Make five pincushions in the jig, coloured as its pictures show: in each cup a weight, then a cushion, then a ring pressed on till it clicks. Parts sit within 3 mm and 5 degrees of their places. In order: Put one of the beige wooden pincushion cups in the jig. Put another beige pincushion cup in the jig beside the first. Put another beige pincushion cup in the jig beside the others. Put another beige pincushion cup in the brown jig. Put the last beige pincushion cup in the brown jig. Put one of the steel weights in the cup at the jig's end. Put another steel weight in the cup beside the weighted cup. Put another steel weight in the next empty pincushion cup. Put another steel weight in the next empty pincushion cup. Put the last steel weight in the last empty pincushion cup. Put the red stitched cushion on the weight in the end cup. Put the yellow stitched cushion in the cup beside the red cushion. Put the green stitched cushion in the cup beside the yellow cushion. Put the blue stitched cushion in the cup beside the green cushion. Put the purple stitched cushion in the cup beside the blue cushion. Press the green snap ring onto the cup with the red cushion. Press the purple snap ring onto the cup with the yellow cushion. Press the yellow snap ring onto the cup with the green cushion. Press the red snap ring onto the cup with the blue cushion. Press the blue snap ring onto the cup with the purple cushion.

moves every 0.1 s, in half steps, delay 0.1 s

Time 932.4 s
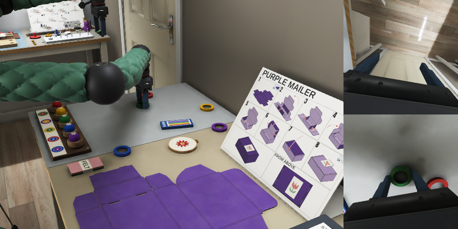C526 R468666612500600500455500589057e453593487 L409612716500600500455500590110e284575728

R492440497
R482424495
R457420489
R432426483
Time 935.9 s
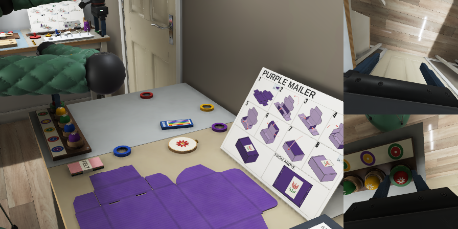C526 R383658595500600500455500589057e452587492 L410612716500600500455500590110e285575728

R499522498e500520500 Le513510499
R498528496
hold
R499524498
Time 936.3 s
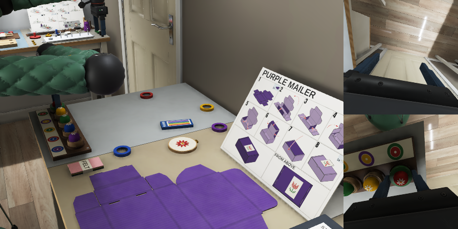C526 R383659595501600500455500589057e452588492 L409612716500600500455500590110e285575728

R499506498
R499492498
R499486498
R498482496
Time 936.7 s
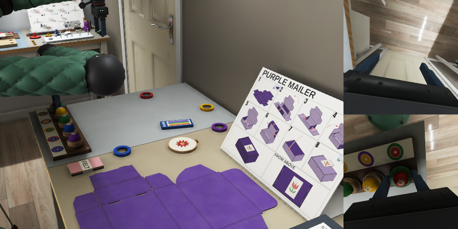C526 R383660595500600500455500589057e452589492 L410612716500600500455500590110e285575728

hold
R498492496
hold
hold
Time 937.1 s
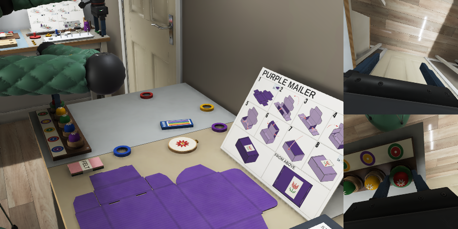C526 R383658595500600500455500589057e452588491 L409612716500600500455500590110e285575728

hold
hold
R499506498
R499514498500500500513
R498512496
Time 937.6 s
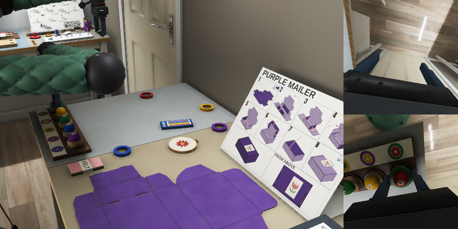C526 R383658595500600500455500589057e452588492 L409612716500600500455500590110e285575728

hold
hold
R499494498
R499480498
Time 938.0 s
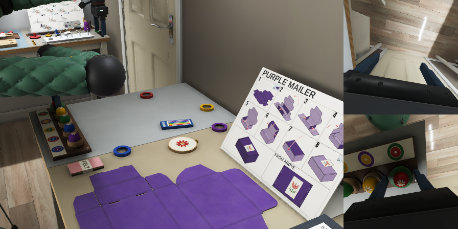C526 R383660595500600500455500589070e452589492 L410612716500600500455500590110e285575728

R502462499
R515444495500502500500
R533434489500504500500
R565438483500504500500e499466445
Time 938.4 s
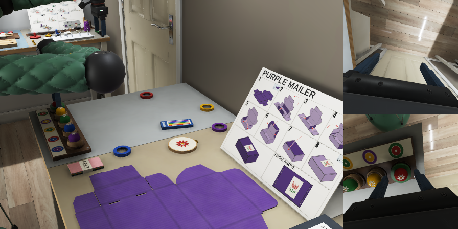C526 R384654594500600500456500590070e452585490 L409612716500600500455500590110e285575728

R591456477500504500500e498476428
R607476474500506500500e497494422 Le513500499
R612490474e497504427
R609498474500504500500e495506436
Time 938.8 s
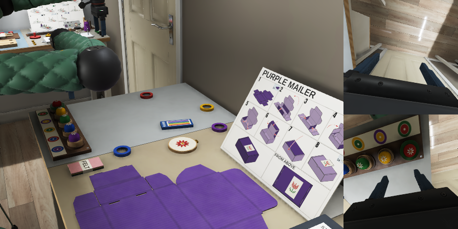C526 R398645591500600500458500591070e452580475 L409612716500600500455500590110e285576728

R609500474500504500500
R613496474501506497500
R613498474
R615498473500504500500
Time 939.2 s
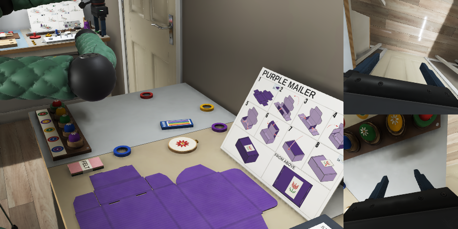C526 R425644585500600500462500592070e450580462 L409612716500600500455500589110e284575728

R612498474500504500500
R613498474499506498500e496504478
R612498474e497498484
R611496473502504499500
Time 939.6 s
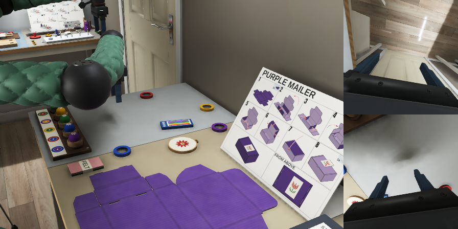C526 R449644580500600500465500594070e449582454 L410612716500600500455500590110e284575728

R613498472502504499500
R613496474499506498500
R613498474499506498500
R613498474
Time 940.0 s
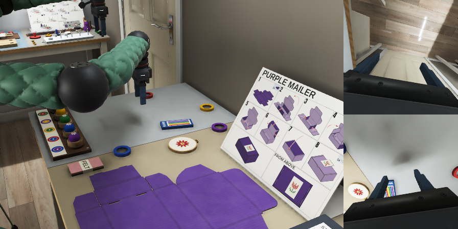C526 R473644575500600500468500595070e448582451 L409612716500600500455500590110e284575728

R612498474502504499500e507506523
R612496474e508502532
R613496474499504498500
R612498474499506498500
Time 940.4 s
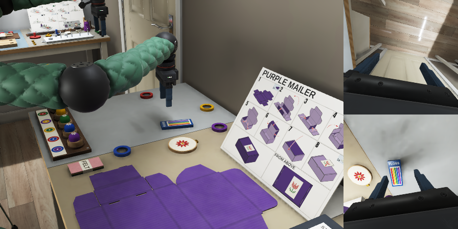C526 R497644570499600500471499596070e448582452 L410612716500600500455500590110e284575728

R610496475501506497500
R611498473501504497500
R612498474499504498500
R610504475499504498500
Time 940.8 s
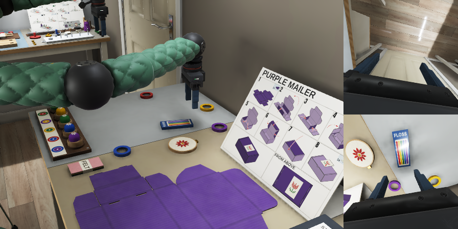C526 R518644565500600500474500597070e450583458 L410612716500600500455500590110e284576728

R604514478499504498500
R577532482501506497500
R546542490
R515536495499504498500
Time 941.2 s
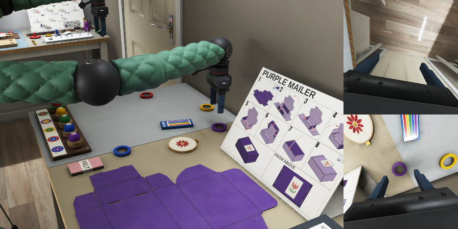C526 R542648560500600500477500597070e452586469 L410612716500600500455500590110e284576728

R503522496500504500500e504512533
R499510498e504506531
Re503512530
hold
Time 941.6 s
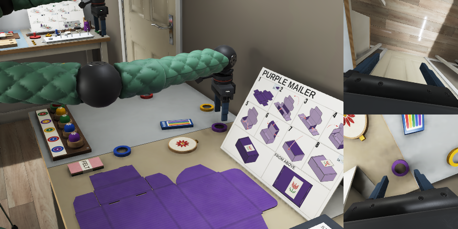C526 R544654559499600500480500598070e452587471 L410612716500600500455500590110e284575728

R499500498
hold
hold
hold
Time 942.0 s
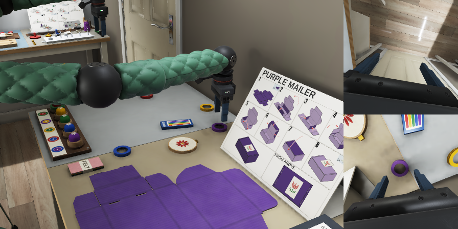C526 R544654559500600500480500598070e452588471 L410612716500600500455500590110e284575728

R495510494
R492526493
R494540492
R497542495
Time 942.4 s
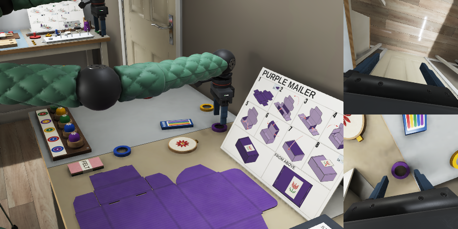C526 R543658559500600500480500598070e452589470 L409612716500600500455500590110e284575728

R498536496
R497526499
R497514499
R499506498
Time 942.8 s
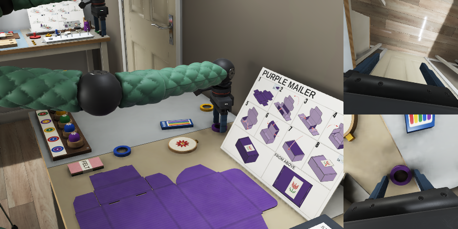C526 R543666559500600500480500598070e452593471 L410612716500600500455500590110e284575728

hold
hold
R496496497500500500460
R496496497500500500460
R499496498500500500460
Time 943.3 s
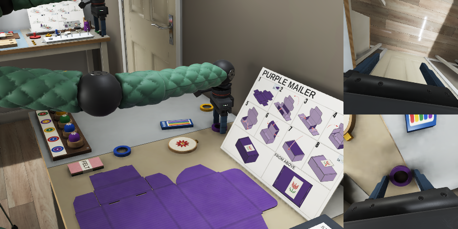C526 R543666559500600500480500598070e452594471 L410612716500600500455500590110e284575728

R499498498500500500460
R499496498500500500490
R498482496500500500490
R496462497500500500490
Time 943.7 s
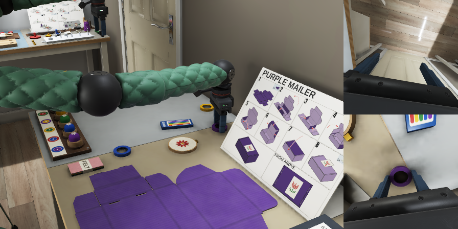C526 R543666559500600500480500598057e452594471 L409612716500600500455500590110e284575728

R490438498
R478422501502496499500
R452418505
R425424509500496500500
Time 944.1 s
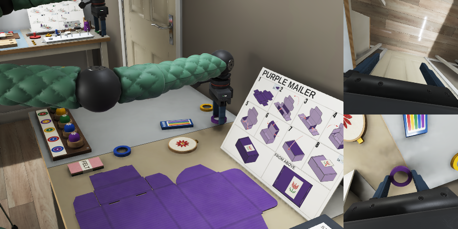C526 R542656559500600500479500598057e451589468 L410612716500600500455500590110e284575728

R400450509498494501500
R388476510e490490460
R383494510501496502500e492496464 Le521502497
R382498513501494502500
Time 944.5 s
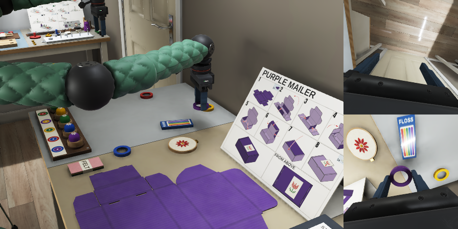C526 R523645561501600500475500597057e449583457 L409612716500600500455500589110e284576728

R383496515501494502500
R382504511501496502500
R382500513501496502500
R381500514501494502500
